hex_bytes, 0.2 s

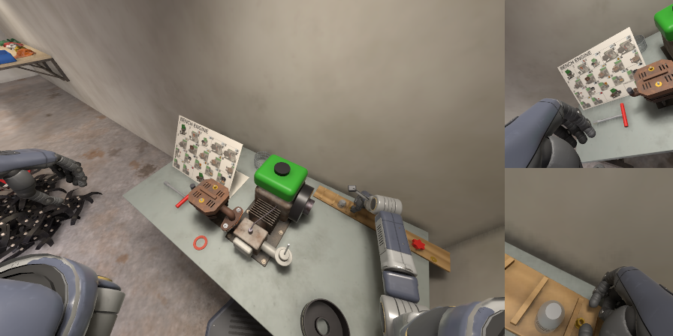R 469 692 403, -13 99 11, 63 0 78, 12, tips 17 28 106, 18 66 108, 6 43 74, -10 40 66, -22 39 59. L -412 310 219, 1 100 0, -25 0 -97, 35, tips 15 -22 124, 21 -72 126, 4 -72 125, -13 -73 121, -28 -74 110. Base. Head 5 47. Camera 722, 0 73 68, 100 0 0

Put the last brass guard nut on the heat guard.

7EC7E98777FF81A7B8E0E800800800800800800800800800800800800800800800800800800800800800A1F800800800800800800800800800800800800800800800800800800800800
